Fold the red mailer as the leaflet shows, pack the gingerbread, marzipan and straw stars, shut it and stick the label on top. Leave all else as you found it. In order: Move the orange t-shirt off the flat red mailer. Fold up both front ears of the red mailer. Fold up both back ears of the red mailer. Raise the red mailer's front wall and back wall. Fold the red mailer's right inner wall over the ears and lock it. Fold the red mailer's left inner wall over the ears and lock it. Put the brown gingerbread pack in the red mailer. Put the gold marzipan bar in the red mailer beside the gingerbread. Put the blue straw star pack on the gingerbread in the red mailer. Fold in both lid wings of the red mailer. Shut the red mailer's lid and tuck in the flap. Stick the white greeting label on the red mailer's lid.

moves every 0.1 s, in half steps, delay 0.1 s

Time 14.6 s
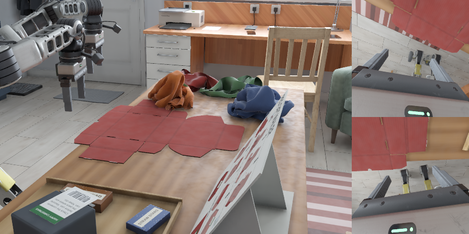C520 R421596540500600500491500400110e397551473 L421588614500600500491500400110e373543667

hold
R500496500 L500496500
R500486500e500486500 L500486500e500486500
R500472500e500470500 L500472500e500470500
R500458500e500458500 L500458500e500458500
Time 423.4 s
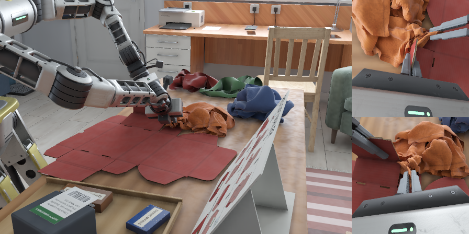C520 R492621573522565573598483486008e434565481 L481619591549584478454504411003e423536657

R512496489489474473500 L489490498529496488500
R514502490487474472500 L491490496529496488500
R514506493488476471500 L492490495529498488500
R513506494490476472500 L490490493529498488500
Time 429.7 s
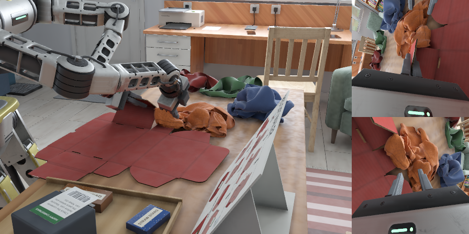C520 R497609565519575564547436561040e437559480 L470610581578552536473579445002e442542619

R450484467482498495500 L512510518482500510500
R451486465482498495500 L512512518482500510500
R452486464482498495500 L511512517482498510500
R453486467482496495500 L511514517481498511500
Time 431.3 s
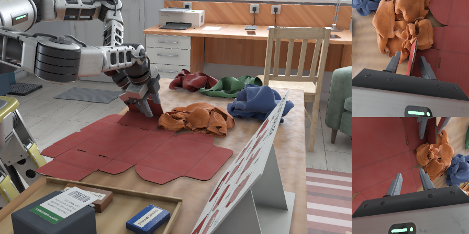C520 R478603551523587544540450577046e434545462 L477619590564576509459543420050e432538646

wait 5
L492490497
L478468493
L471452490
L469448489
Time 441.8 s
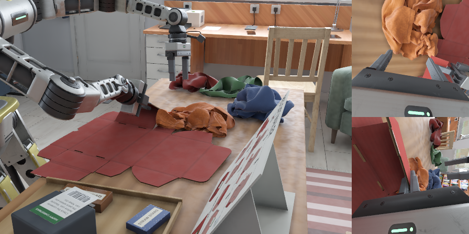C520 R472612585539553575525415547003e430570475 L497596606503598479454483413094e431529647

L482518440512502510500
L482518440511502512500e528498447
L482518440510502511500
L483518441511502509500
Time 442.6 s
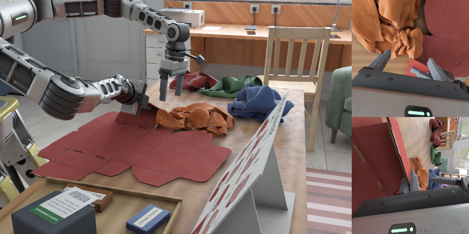C520 R472612585539553575525415547003e430570475 L490606581489599493454489412097e441532627

L495562489e503526485
L498562496
L498560496
L497552498
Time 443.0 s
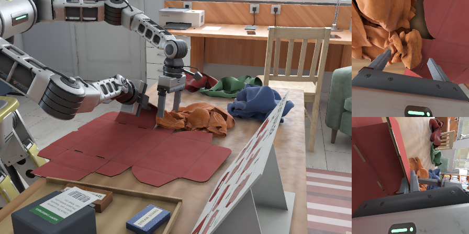C520 R472612585539553575525415547003e430570475 L489618578489599494454489412097e442538623

L498540499
L500522500
L500508500500500500485
hold
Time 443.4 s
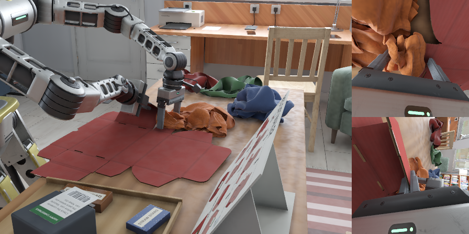C520 R472612585539553575525415547003e430570475 L488627578489599494454489412097e442543621

L499498502500500500480
L501498503
L502498504500500500490
L501498503500500500490
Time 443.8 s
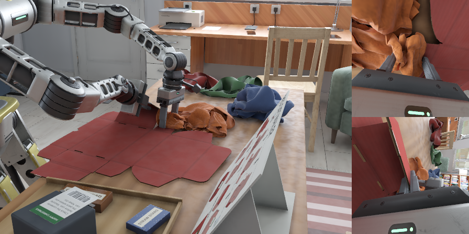C520 R472612585539553575525415547003e430570475 L488627578489599494454489412066e442543622

L501498503500500500490
L501498503500500500490
L501498503500500500490
L501498503500500500490
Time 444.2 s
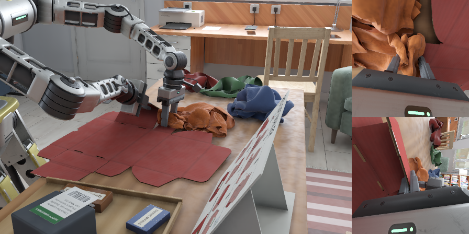C520 R472612585539553575525415547003e430570475 L488627579489599494454489412046e442543622

L501498503500500500490
L501498503500500500490
L501498503500500500490
L501498503500500500490
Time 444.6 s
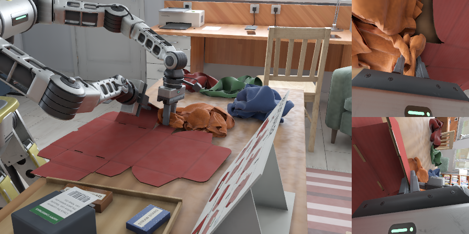C520 R472612585539553575525415547003e430570475 L488626579489599494454489412026e441543622

L500500500500500500492
L498500499500500500492
R500498500
hold
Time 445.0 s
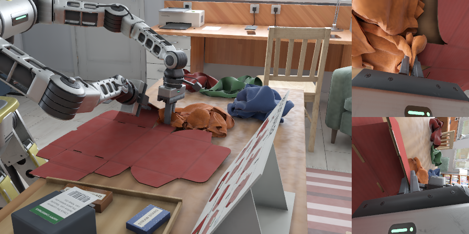C520 R472613585539553575525415547003e430570475 L488626580489599494454489412008e441543623

hold
hold
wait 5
L501500506498514499500
L502498511498530496500
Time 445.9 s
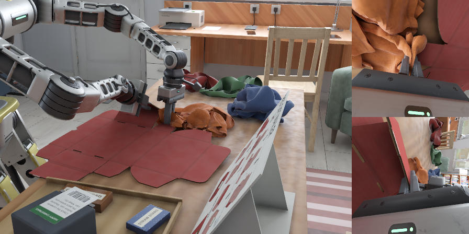C520 R472612585539553575525415547003e430569475 L488626580489599494454489412008e441543623

L503498514496534495500
L505496515497534493500e500494512
L505496515497534493500e496488514
L503496514497536493500
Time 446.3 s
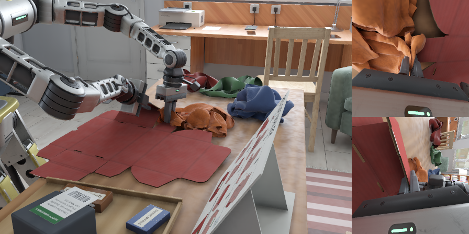C520 R472612585539553575525415547003e430570475 L489626582491599494434490425008e441542625

L502498516498536496500
L502500518498534496500
L505498522499534494500
L505498522499534494500
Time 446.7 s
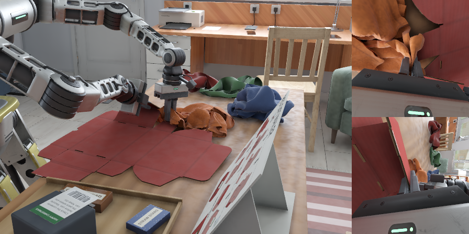C520 R472612586539552576524415547003e430569476 L489625584493600494417491445008e440542628

L505498522499534494500
L504498524499532494500
L503500521501522496500
hold
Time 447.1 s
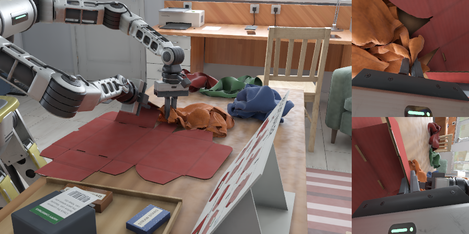C520 R471612587537552577523414546003e431569476 L490624586496600492406494467008e439542631

R507506483
hold
L502502518
L504502519502500501500
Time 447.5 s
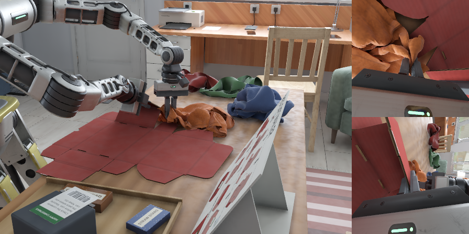C520 R471612587537551577523414546003e431569476 L490624586497600492405495471008e439542631

L508502520
L510502521
L512500522
L515500524
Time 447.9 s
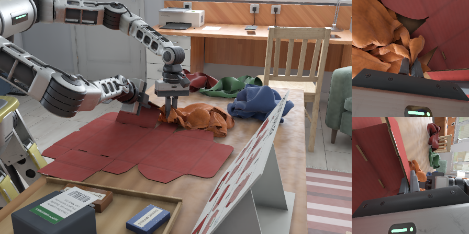C520 R471612587537551577523414546003e431569476 L491624587496600492405494470008e439542630

L517502525
L517502525
L518500526
L517500525
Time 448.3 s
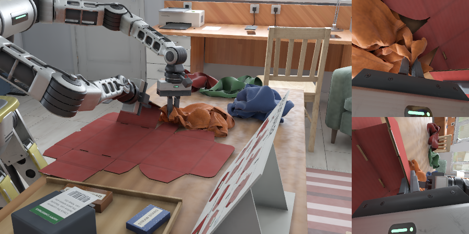C520 R472612587537551577522414546003e431568476 L492624588496600492405494470009e439543629

L517502525
L518502524
L520500525
L518500526504500498495
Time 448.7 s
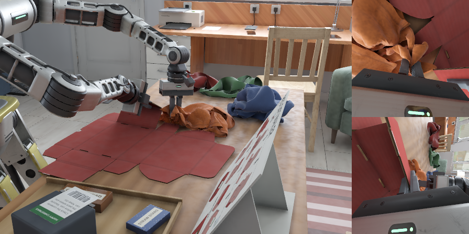C520 R472612586538551577523414546003e431568476 L494624589496600492405493470009e440543628

L520500528504500498495
L522500529
R500500500500500500500 L498500499500500500500
hold
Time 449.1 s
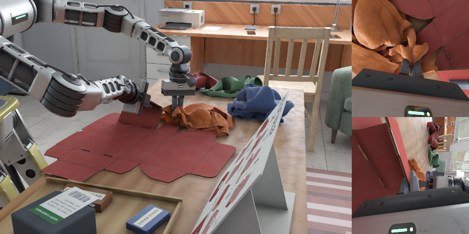C520 R473612587538551577522414546003e431568477 L496625589495600492405493470007e440544627

hold
hold
hold
hold
hold
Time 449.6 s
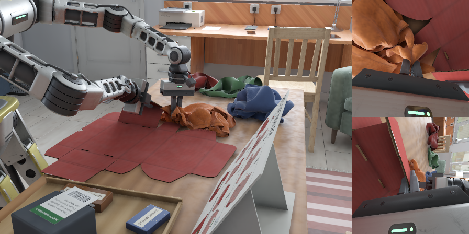C520 R473611587538550578521414546003e431568477 L495624588495600492405493471006e440544627

hold
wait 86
L511500509
L518500512
R496502495 L522502514
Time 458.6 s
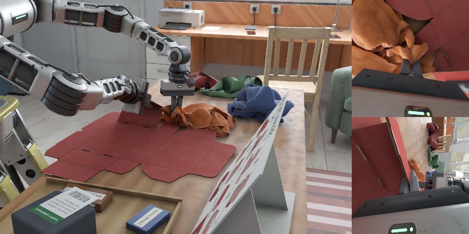C520 R473611587538550578521414545003e431568477 L495624588495600492405493471006e440544627

L523502515
L524500518
L526500519
L529500521
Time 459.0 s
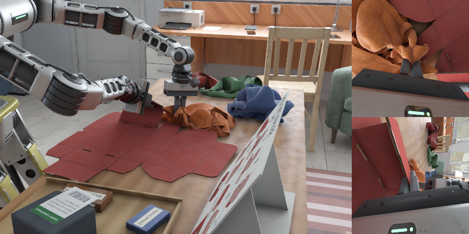C520 R474611587538550578521413545003e432568477 L498625588494599492405492471006e441546624

L529500521
L525498521
hold
L517498521
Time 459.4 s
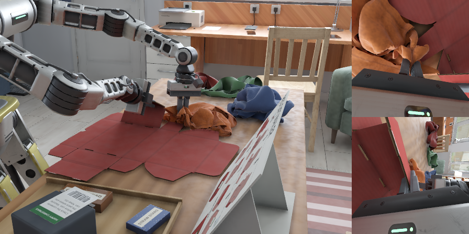C520 R475611587539549578520413545003e432568478 L500625589494599492405491471007e441547620

hold
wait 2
L522498521
L526498522
L530498524
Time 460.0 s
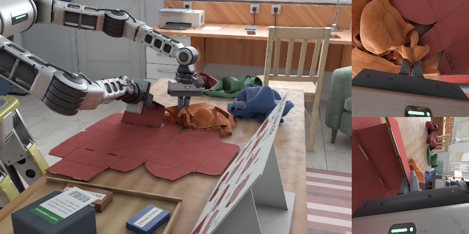C520 R475611587539549578520413545003e432568478 L501625589493599492405491470007e441547620

L531498525
L531498525
L528498526
L516500515
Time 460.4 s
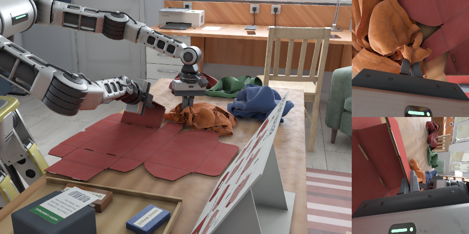C520 R473612587538550578522414546003e432568478 L506625592495600493405493470006e442549615

hold
hold
hold
hold
hold
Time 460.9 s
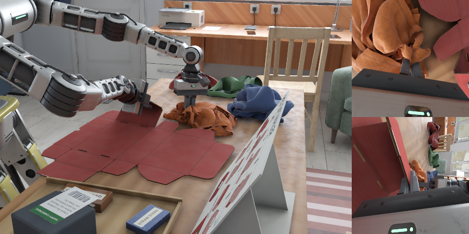C520 R473612587538551577522414546003e431568477 L507625592495600492405493471006e442550612

L500500500500500500540
L500500500500500500540
L500500500500500500524
hold
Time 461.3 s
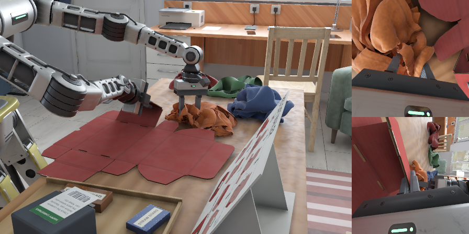C520 R473612587538551577522414546003e431568477 L507625592495600492405493471050e442550612

hold
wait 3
L500494500
L500472500
L499446502
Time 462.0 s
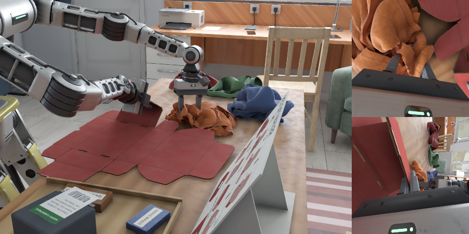C520 R473612587538551577522414546003e431568477 L506624592495600493405493471050e442549613

L497434505
R500500500499500502500 L493434510500498500503e496452543
R502502504491500506500 L485440519498496499500e493448555
R503506509482500510500 L477448531499492497512e483456570
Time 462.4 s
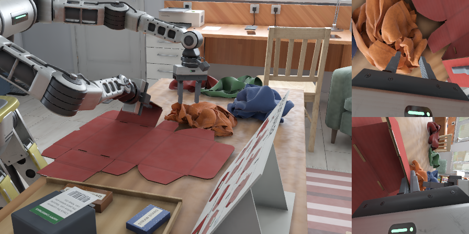C520 R473612587537552577523415547003e431568477 L506611594496600492405494470050e442541621

R505508511476500511500 L470460542499482494500e473464585
R506508509476500511500 L467466547497474493522
R505508511476500511500 L463472550496470492500
R505508511476500511500 L464474548497468491509
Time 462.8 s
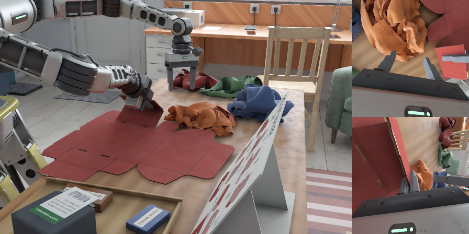C520 R474613589533567567529426560003e437559484 L499602603502600491410498456072e436532638

R505510511476500511500 L463474550497468491500
R504512508476500511500 L463474550497470491510
R504510508476500511500 L463474550497470491500
R504512508478500512500 L463474550497468491510
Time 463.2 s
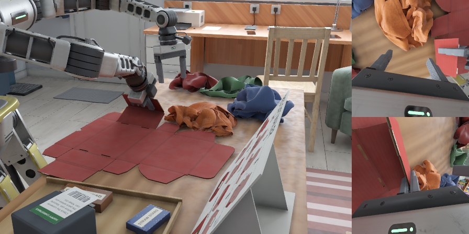C520 R475616591527580554535440572003e440552494 L491596614512599490423503436091e425528654

R504512508479500510500 L463474550496468492500
R503512507479500510500 L463474550497470493509e443486544
R499506504487500506500 L464472551498470492500
R499502502496500502540 L468476546498472492500
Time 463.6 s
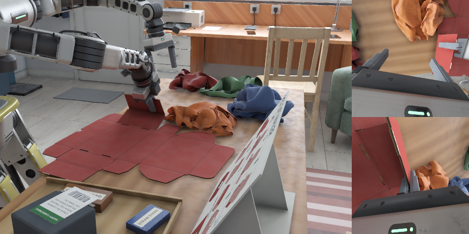C520 R476618593520589540539455580003e440550504 L483591624521597492440506420110e413526665

R501500498500500500540 L479486529499482494500
R501500498500500500527
hold
R500500500
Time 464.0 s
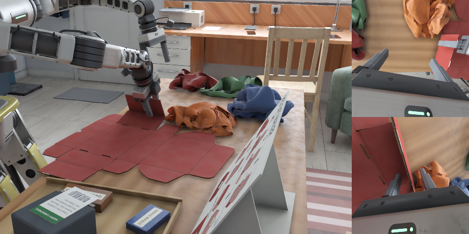C520 R475618592520590540539456581050e439550506 L479588629525596493450507414110e404526671

hold
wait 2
R498496499
R495474489
R491448477
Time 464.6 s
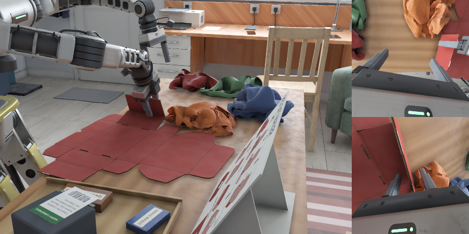C520 R475617592520590540539456581050e439549505 L479588629525597493449507414110e405526670

R487434472
R485436471499502502500
R485450471501512506500e505466463
R483466472505524511500e503474466
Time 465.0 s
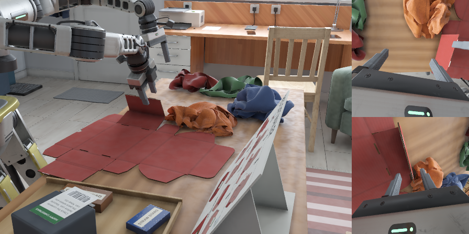C520 R472604586521590539541456580050e442542497 L479588629525597493449507414110e405526670

R479484470505532515500e500486467
R476494467506534516503e500492467
R474504466506534516500e499498466
R476510467505534515505e496508469
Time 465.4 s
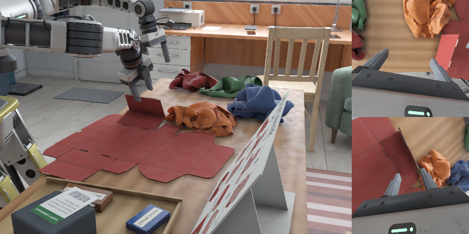C520 R468601580520590539562458566053e442538490 L479588629525597493449507414110e405526670

R476510467505536515500e495510471
R473514468506536516505e495510471
R475514469506534516500
R476516470505534515504
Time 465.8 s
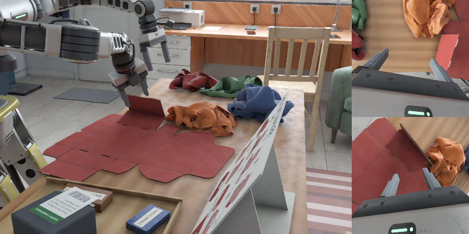C520 R462603573520591537581463545063e441540483 L479588629525597493449507414110e405525670

R478516469505536515500
R478518469506536516505
R478520471506534516500
R477524473505534515504
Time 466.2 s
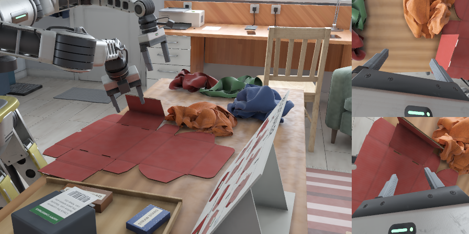C520 R458607566519591536594472520072e439543476 L479588629525597493449507414110e405526670

R478524471505534515500
R480524472506534516505
R480524472507534514500
R480526472506536513504
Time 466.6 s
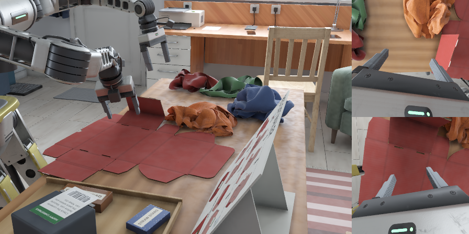C520 R453612560518592535598483494081e437548471 L479588629525597493449507414110e405526670

R480526472505536515500
R480526472505534515505
R480526472505534515500e483520475
R480524475505532515500e484518477
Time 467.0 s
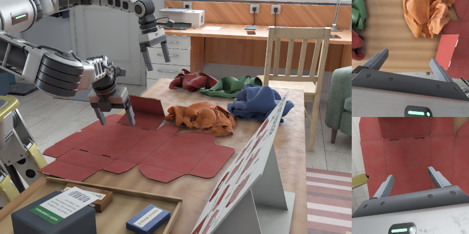C520 R449618554517592534595494468090e433554465 L479588629525597493449507414110e405526670

R489514483503520509500e491506485
Re497500493
R500500500
hold
L503500495498498499500
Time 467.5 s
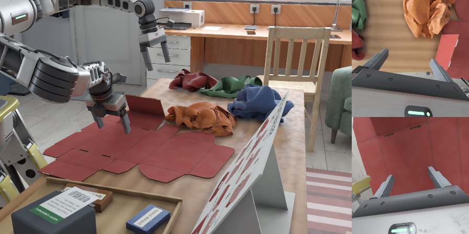C520 R447620551516593534590500457090e431556462 L479588629525597493449507414110e405526670

L523506479497494498500
L545514460494490494500
L555518450494488494500
L556518448493486493500
